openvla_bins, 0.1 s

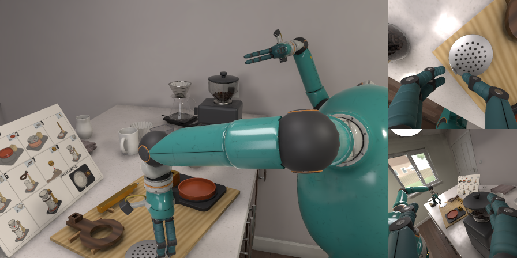R 258 -278 1263, -77 29 -57, -59 2 81, 126, tips 0 -75 146, 12 74 147, -12 74 147. L -71 259 748, 1 94 34, -32 -31 89, 32, tips 0 28 145, 12 -21 146, -12 -21 146. Base. Camera 579, -1 -94 -35

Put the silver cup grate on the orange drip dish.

128 128 128 128 128 128 255 128 128 128 128 128 128 128 128 128 128 128 128 128 128 128 62 128 128 128 128 127 129 128 126 129 128 128 128
